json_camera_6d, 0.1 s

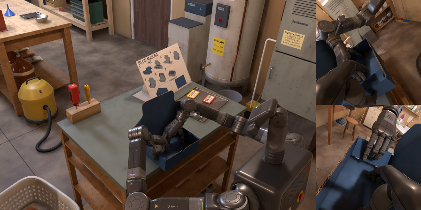R 88 208 1485, 7 90 43, -85 28 -45, 85, tips 15 -3 124, 21 97 126, 4 97 125, -13 97 122, -26 86 109. L 10 243 1370, 3 80 60, -73 43 -54, 53, tips 16 -19 124, 21 -100 126, 4 -74 125, -12 -83 122, -27 -83 111. Base. Camera 1874, 2 -83 -55
{"right": {"position": [0.088, 0.208, 1.485], "rotation": [0.523, 0.334, -0.784, -0.850, 0.281, -0.446], "gripper": 0.085, "thumb": [0.015, -0.003, 0.124], "index": [0.021, 0.097, 0.126], "middle": [0.004, 0.097, 0.125], "ring": [-0.013, 0.097, 0.122], "little": [-0.026, 0.086, 0.109]}, "left": {"position": [0.010, 0.243, 1.370], "rotation": [0.688, 0.416, -0.595, -0.725, 0.428, -0.540], "gripper": 0.053, "thumb": [0.016, -0.019, 0.124], "index": [0.021, -0.100, 0.126], "middle": [0.004, -0.074, 0.125], "ring": [-0.012, -0.083, 0.122], "little": [-0.027, -0.083, 0.111]}, "base": [0.000, 0.000, 0.000]}

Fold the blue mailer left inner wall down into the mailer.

{"right": {"position": [0.091, 0.224, 1.494], "rotation": [0.515, 0.299, -0.803, -0.845, 0.332, -0.419], "gripper": 0.090, "thumb": [0.015, -0.003, 0.125], "index": [0.021, 0.096, 0.126], "middle": [0.005, 0.107, 0.127], "ring": [-0.013, 0.097, 0.122], "little": [-0.026, 0.087, 0.108]}, "left": {"position": [0.008, 0.253, 1.375], "rotation": [0.682, 0.418, -0.601, -0.732, 0.383, -0.564], "gripper": 0.052, "thumb": [0.016, -0.020, 0.123], "index": [0.021, -0.101, 0.126], "middle": [0.004, -0.073, 0.125], "ring": [-0.012, -0.084, 0.122], "little": [-0.028, -0.086, 0.109]}, "base": [0.000, 0.000, 0.000]}
